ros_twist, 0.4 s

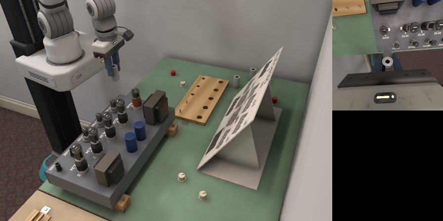R 440 -94 238, 1 1 -100, 15 -99 -1, 27. Base. Camera 1132 -745 795, -47 63 -62, 83 56 -6

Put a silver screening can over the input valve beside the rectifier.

twist: {linear: {x: 0.014, y: -0.080, z: -0.063}, angular: {x: 0.00, y: 0.00, z: 0.00}}
gripper: {position: 0.000}
cmd_vel: {linear: {x: 0.000, y: 0.000}, angular: {z: 0.000}}
